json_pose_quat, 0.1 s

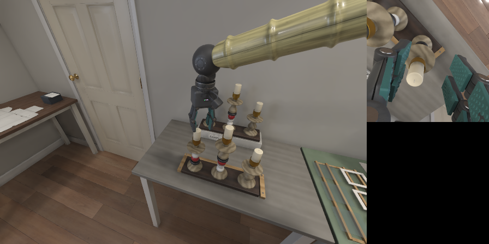R 601 59 360, 1 0 -100, -40 92 0, 52. Base. Camera 135 20 695, 79 19 -58, 23 -97 0
{"arm": {"position": [0.601, 0.059, 0.360], "rotation": [0.006, -0.205, 0.979, 0.001], "gripper": 0.052}, "base": [0.000, 0.000, 0.000]}

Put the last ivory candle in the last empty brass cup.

{"arm": {"position": [0.552, 0.043, 0.372], "rotation": [0.003, -0.204, 0.979, 0.001]}}
